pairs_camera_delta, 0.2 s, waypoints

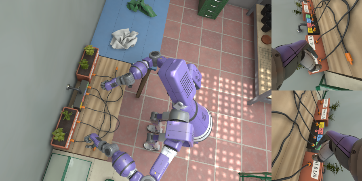R -236 -52 1548, -65 -26 71, -66 65 -37, 15, tips 15 26 124, 15 68 125, 7 44 74, -10 40 66. L -325 346 1377, -80 42 42, 29 90 -33, 15, tips 15 -25 125, 15 -68 125, 6 -43 74, -10 -40 66. Base. Camera 1541, 13 -37 -92

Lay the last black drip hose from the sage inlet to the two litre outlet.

R: position x=+22 y=-23 z=+11 rotation rx=-0.8 ry=+3.6 rz=+8.2 grip=-1 thumb thumb_x=+0 thumb_y=+0 thumb_z=+0 index index_x=-1 index_y=+1 index_z=+0 middle middle_x=+0 middle_y=+0 middle_z=+0 ring ring_x=+0 ring_y=+0 ring_z=+0 | L: position x=+15 y=+3 z=-1 rotation rx=+1.4 ry=-3.8 rz=-8.1 grip=-1 thumb thumb_x=+0 thumb_y=+0 thumb_z=+0 index index_x=+0 index_y=+0 index_z=+0 middle middle_x=+0 middle_y=+0 middle_z=+0 ring ring_x=+0 ring_y=+0 ring_z=+0
